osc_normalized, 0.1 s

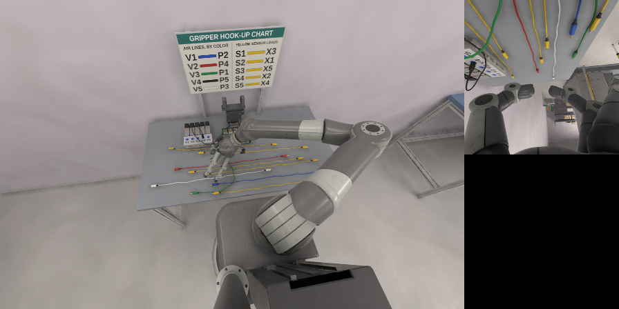R 457 186 1011, 3 68 -73, -98 15 10, 24, tips 0 -25 158, 30 125 157, 0 23 160, -30 125 157. Base. Camera 7 146 1762, 51 -8 -86, -15 -99 0

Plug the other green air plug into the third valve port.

[-0.112, 0.096, -0.010, 0.015, 0.014, 0.019, 0.68, 0.000, 0.000, 0.000, 0.000, 0.000, 0.000, 0.000, 0.000, 0.000, 0.000, 0.000, 0.000, 0.000, 0.000, 0.000]
